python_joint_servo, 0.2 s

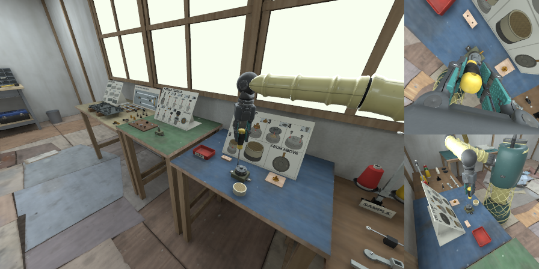R joints 124 36 68 93 -63 -88 -127, 767 -147 226, 0 0 -100, -3 -100 0, 31. Torso joints 493. Base. Camera 142 4 551, 89 4 -46, 5 -100 0
arm.servo_j([2.162, 0.633, 1.192, 1.629, -1.105, -1.544, -2.209])
arm.gripper.move(0.031)
torso.move(0.493)
base.move(0.000, 0.000, 0.000)

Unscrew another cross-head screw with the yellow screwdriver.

arm.servo_j([2.158, 0.633, 1.201, 1.626, -1.106, -1.551, -2.173])
arm.gripper.move(0.022)
